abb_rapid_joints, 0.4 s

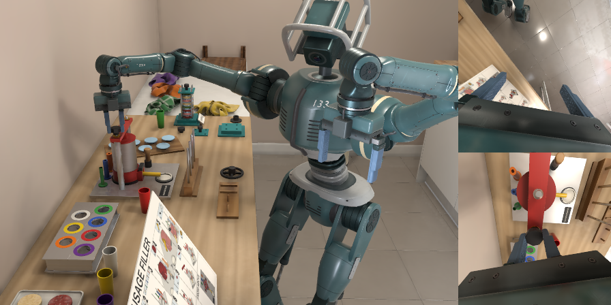R joints 118 64 -109 74 -80 99 126, 483 -472 240, 0 1 -100, -89 46 1, 31. L joints -21 129 43 92 -52 102 -152, 401 338 388, 0 0 -100, 0 100 0, 110. Torso joints 409. Base. Camera 1158 797 826, -61 -66 -43, -73 68 1
T_ROB_R: MoveAbsJ [117.6,64.2,-109.3,74.2,-79.8,98.8,126.2], vmax, fine, tool0;
T_ROB_R: g_MoveTo 31.1;
T_ROB_L: MoveAbsJ [-21.0,128.9,43.4,92.4,-52.4,102.4,-151.7], vmax, fine, tool0;
T_ROB_L: g_MoveTo 110.0;
Set_torso [408.9];
Set_base [0.0,0.0,0.0];

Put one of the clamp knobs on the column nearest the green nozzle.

T_ROB_R: MoveAbsJ [118.6,64.1,-110.6,74.4,-79.3,98.7,164.8], vmax, fine, tool0;
T_ROB_R: g_MoveTo 41.1;
T_ROB_L: MoveAbsJ [-21.0,129.0,43.4,92.1,-52.3,102.5,-151.8], vmax, fine, tool0;
Set_torso [408.0];
Set_base [-0.2,-0.1,0.0];
